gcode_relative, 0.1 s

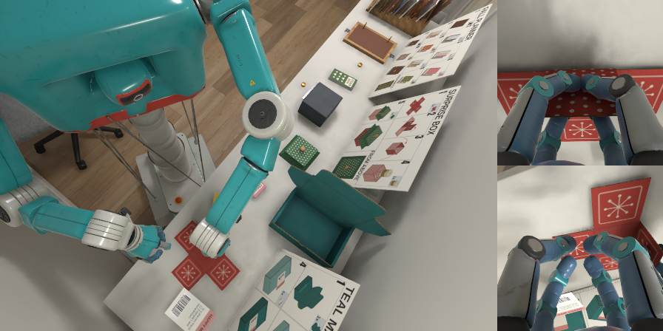R 465 -78 99, 21 23 -95, 49 82 30, 15, tips 0 -14 123, 13 0 123, 0 14 123, -14 0 123. L 515 61 49, 1 1 -100, 42 91 1, 4, tips 0 9 123, 8 0 122, 0 -8 123, -8 0 122. Base. Camera 575 76 856, -29 21 -93, 41 91 8

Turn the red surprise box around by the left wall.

T1 G91 G1 X0.0 Y0.0 Z0.0 A0.0 B0.0 C0.0 S15.7
T2 G91 G1 X3.3 Y0.4 Z0.0 A0.0 B0.0 C-7.2 S0.0
T2 M100 (thumb) 0.0 1.4 0.5
T2 M100 (index) 1.7 0.0 1.0
T2 M100 (middle) 0.0 -1.8 1.0
T2 M100 (ring) -1.3 0.0 1.1
